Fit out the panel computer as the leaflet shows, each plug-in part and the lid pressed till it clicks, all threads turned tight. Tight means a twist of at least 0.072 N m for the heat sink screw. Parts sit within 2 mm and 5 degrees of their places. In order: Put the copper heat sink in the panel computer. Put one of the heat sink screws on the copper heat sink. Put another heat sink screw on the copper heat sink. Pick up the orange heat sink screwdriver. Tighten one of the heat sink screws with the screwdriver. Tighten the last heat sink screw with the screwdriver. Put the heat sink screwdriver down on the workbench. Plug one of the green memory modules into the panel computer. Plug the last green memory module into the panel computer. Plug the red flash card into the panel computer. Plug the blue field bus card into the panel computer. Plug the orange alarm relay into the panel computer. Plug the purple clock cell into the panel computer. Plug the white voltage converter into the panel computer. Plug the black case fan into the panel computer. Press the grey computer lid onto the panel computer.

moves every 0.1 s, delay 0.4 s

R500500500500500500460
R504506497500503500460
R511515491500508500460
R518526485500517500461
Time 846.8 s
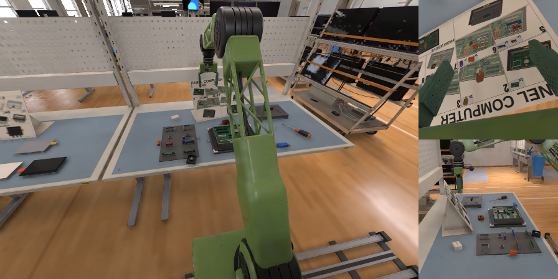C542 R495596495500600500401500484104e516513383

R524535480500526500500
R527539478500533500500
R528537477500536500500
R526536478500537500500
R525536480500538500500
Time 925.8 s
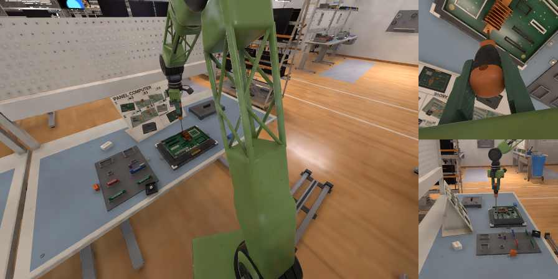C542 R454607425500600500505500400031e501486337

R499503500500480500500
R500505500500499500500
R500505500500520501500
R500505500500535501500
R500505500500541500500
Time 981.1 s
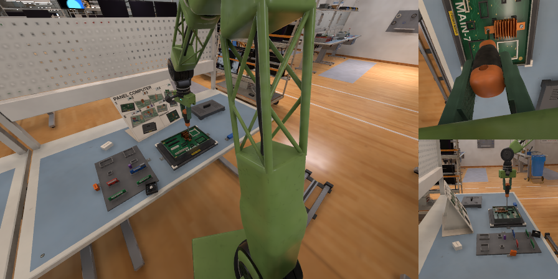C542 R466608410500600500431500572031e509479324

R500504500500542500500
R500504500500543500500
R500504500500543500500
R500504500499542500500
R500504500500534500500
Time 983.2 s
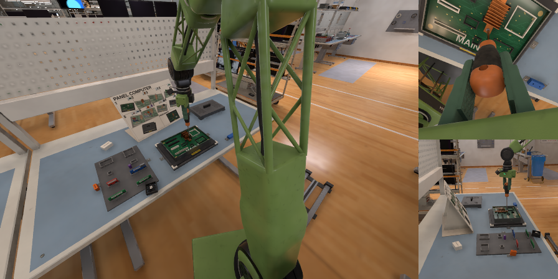C542 R466607410500600500508500600031e510479324

R500500500500459500500
R500500500500459500500
R500500500500459500500
R500500500500459500500
R501500500500459500500
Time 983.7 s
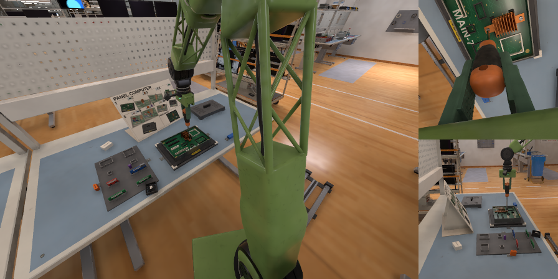C542 R466607410500600500436500577031e510479324

R501500500500459500500
R500500500500459500500
R500499500500459500500
R500500500500459500500
R500500500500459500500
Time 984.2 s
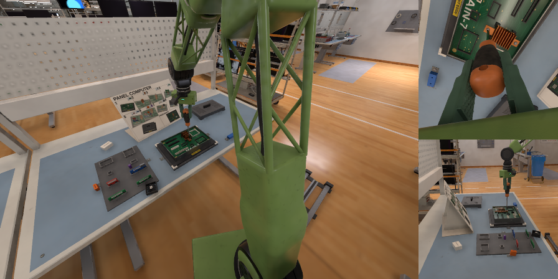C542 R466607410500600500401500511031e510479324

R500500500500459500500
R500500500500459500500
R501499500500459500500
R500500500500459500500
R500500500500459500500
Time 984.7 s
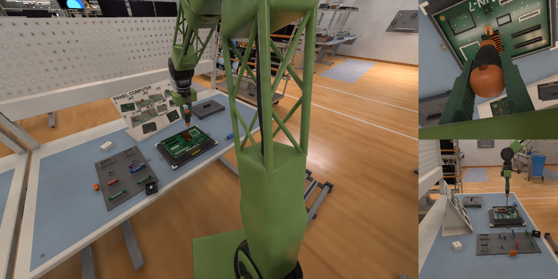C542 R466607410500600500421500438031e510479324

R500500500500459500500
R500500500500459500500
R500499500501459500500
R500500501501459500500
R500500500500459500500
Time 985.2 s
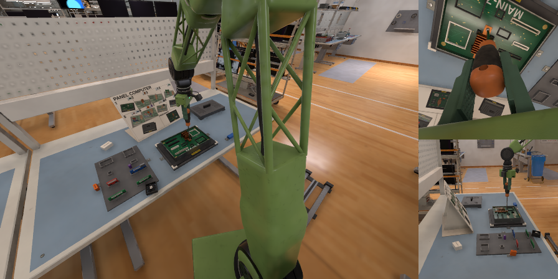C542 R467607410500600500487500401031e510479324

R500501500500464500500
R500503500500480500500
R500505500500499500500
R499505500500520500500
R500504500500535500500
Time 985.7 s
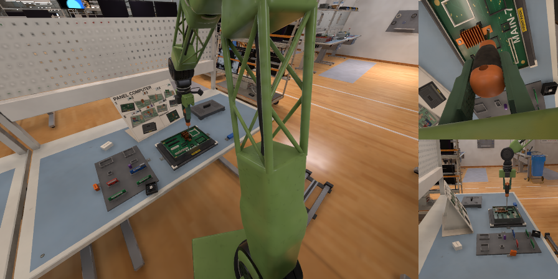C542 R467607410500600500559500420031e510479324

R500504500500541500500
R500504500500542501500
R500504500500542500500
R500504501500542500500
R500504500500542500500
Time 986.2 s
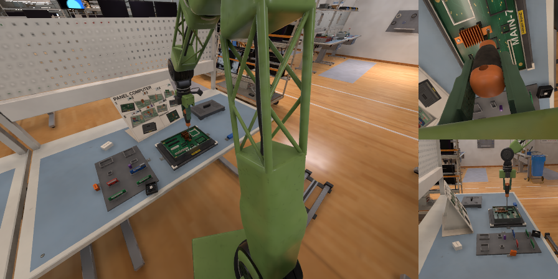C542 R467608410500600500552500414031e509479325

R500504500500542500500
R500504500500542500500
R500504500500542500500
R500504500500542500500
R500504500500542500500
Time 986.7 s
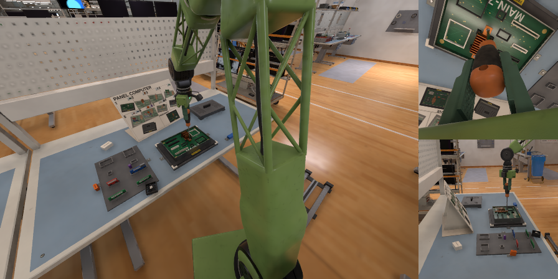C542 R467608410500600500478500402031e509479325

R500504500500542500500
R500504500500543500500
R499504500500543499500
R500504500500542500500
R500504500500542500500
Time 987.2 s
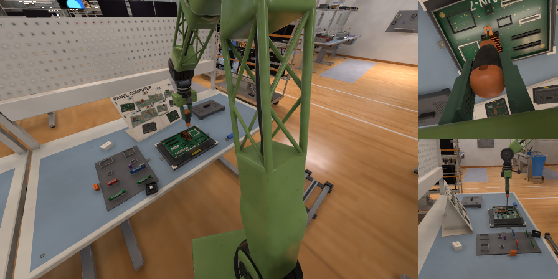C542 R467608409500600500416500445031e510479324

R500504500500542500500
R500504500500542499500
R500504501500542500500
R500504501499542500500
R500504500500542500500
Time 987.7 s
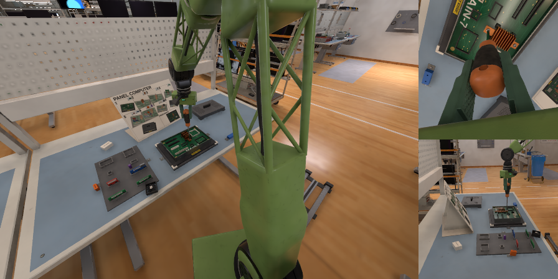C542 R466608409499600500402499519031e509479324

R500505500500542499500
R500505500500542500500
R500505501499543500500
R500505500500543500500
R500505500500542500500
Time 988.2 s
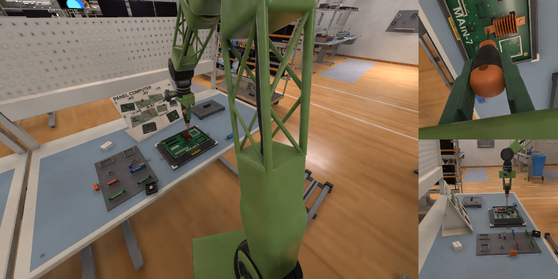C542 R466608410500600500443500582031e509479324

R500505500500542500500
R500505500499542500500
R500505500499542500500
R500505500499534500500
R500505500499518500500
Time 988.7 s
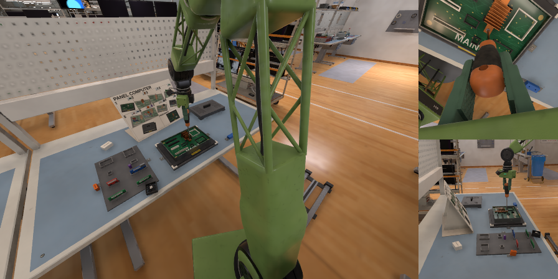C542 R466608410500600501516499599031e509479324

R499505500499506500500
hold
hold
R500501500
R500499500500498500500
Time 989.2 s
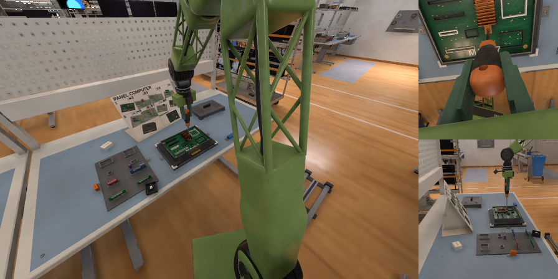C542 R466608410500600500570500572031e509479325

R500498499500484500500
R500498499500468500500
R500499499499460500500
R500500500499459500500
R500500500500459500500
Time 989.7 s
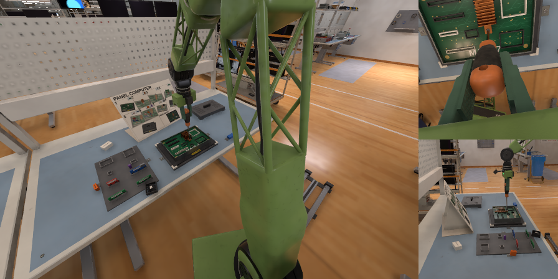C542 R466608410500600500570500572031e509479324

R500500500500459500500
R500500500500459500500
R500500500500459500500
R500500499500459500500
R500500499500459500500
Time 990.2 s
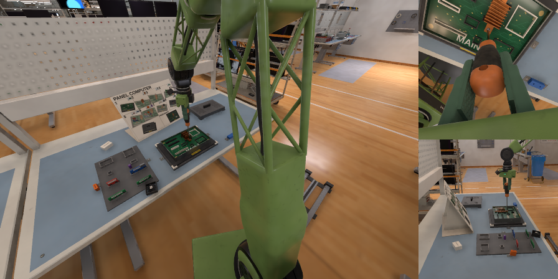C542 R466607410500600500508500600031e509479324

R500500500500459500500
R500500500500459500500
R500500500500459500500
R501499500500459500500
R501500500500459500500
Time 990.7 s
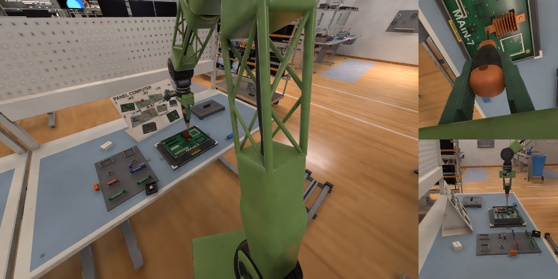C542 R466607409500600500436500577031e509479324

R500500500500459500500
R500500500500459500500
R500500500500459500500
R500500500500459500500
R500500500500459500500
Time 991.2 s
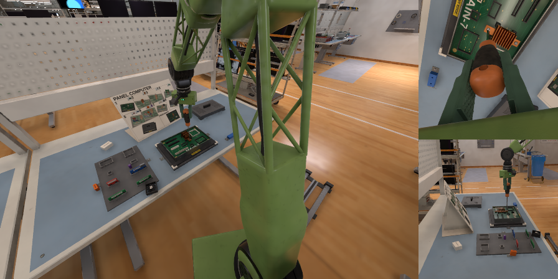C542 R467607409500600500401500511031e510479324

R500500500500459500500
R500500500500459500500
R500499500500459500500
R500500500500459500500
R500500500500459500500
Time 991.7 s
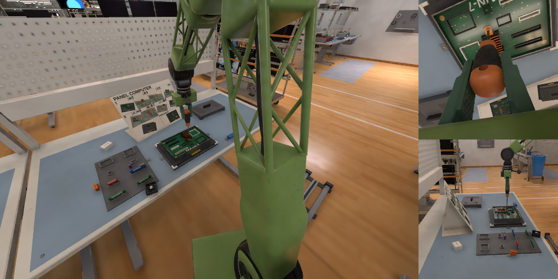C542 R466607409500600500421500438031e510479324

R500500501500459500500
R500500501500459500500
R500500500500459500500
R500500500500459500500
R500500500500459500500
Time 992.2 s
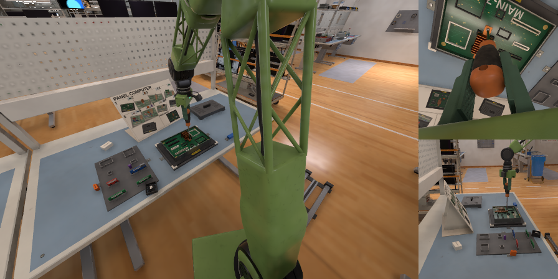C542 R467607409500600500487500401031e510479324

R500501500500464500500
R500503500500480500500
R500505500500499500500
R500505500500520501500
R500505500500535500500
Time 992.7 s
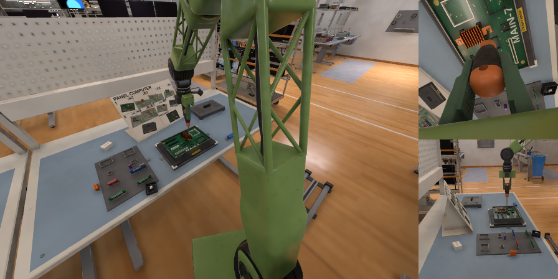C542 R467607410500600500559500420031e509479324

R500505500500541500500
R500505500500542500500
R500505500500542500500
R500505500500542500500
R500505500500542500500
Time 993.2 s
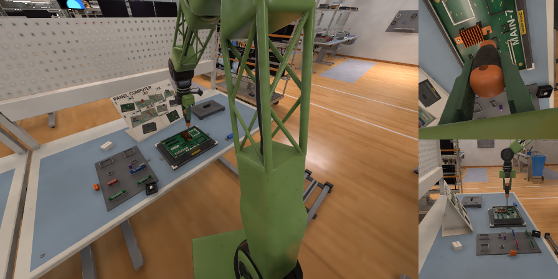C542 R467608410500600500552500414031e509479325

R500505500500542500500
R500505500500542500500
R500505500500543500500
R500505500500543500500
R500505500500542500500
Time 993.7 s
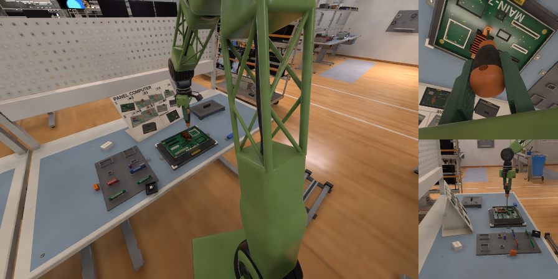C542 R467608410500600500478500402031e509479325

R500505500500542500500
R500505500500542500500
R499505501500542499500
R500505500500542500500
R500505501500542500500
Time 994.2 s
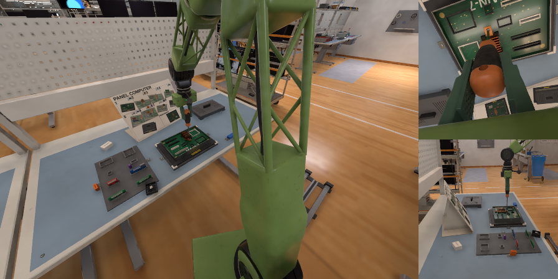C542 R467608409500600500416500445031e510479324

R500505500500543500500
R500505500500543499500
R500505500500542500500
R500505500500542500500
R500505500499542500500
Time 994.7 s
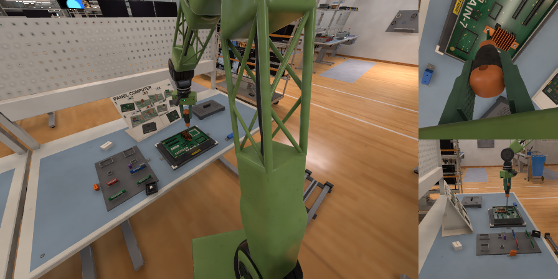C542 R466608410499600500402499519031e509479324

R500505501499542500500
R500505500499542500500
R500505500499542499500
R500505500499543499500
R500505500499543500500
